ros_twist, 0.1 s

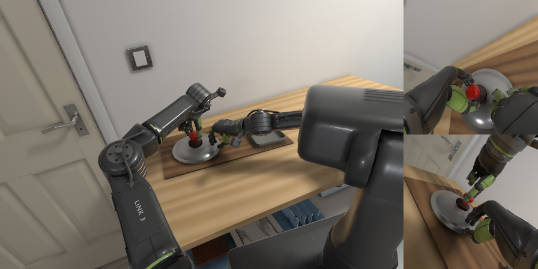R 584 23 37, 35 23 -91, 73 54 42, 11, tips 15 34 124, 24 60 126, 6 60 126, -10 40 66, -21 39 60. L 624 98 76, 0 0 -100, -93 -36 0, 47, tips 14 -16 124, 24 -78 126, 6 -78 125, -9 -40 62, -22 -40 56. Base. Camera -75 172 531, 83 -12 -55, -23 -96 -14

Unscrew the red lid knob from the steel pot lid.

right_twist: {linear: {x: 0.000, y: 0.000, z: 0.000}, angular: {x: 0.00, y: 0.00, z: 0.00}}
right_gripper: {position: 0.025}
right_thumb: {thumb_x: 0.000, thumb_y: 0.000, thumb_z: 0.000}
right_index: {index_x: 0.000, index_y: 0.000, index_z: 0.000}
right_middle: {middle_x: 0.000, middle_y: 0.000, middle_z: 0.000}
right_ring: {ring_x: 0.000, ring_y: 0.000, ring_z: 0.000}
right_little: {little_x: 0.000, little_y: 0.000, little_z: 0.000}
left_twist: {linear: {x: -0.004, y: 0.000, z: 0.004}, angular: {x: 0.03, y: 0.00, z: -1.99}}
left_gripper: {position: 0.040}
left_thumb: {thumb_x: 0.004, thumb_y: -0.029, thumb_z: 0.000}
left_index: {index_x: 0.000, index_y: 0.023, index_z: 0.000}
left_middle: {middle_x: 0.000, middle_y: 0.026, middle_z: 0.000}
left_ring: {ring_x: -0.005, ring_y: -0.005, ring_z: 0.021}
left_little: {little_x: 0.000, little_y: 0.005, little_z: 0.012}
cmd_vel: {linear: {x: 0.000, y: 0.000}, angular: {z: 0.00}}
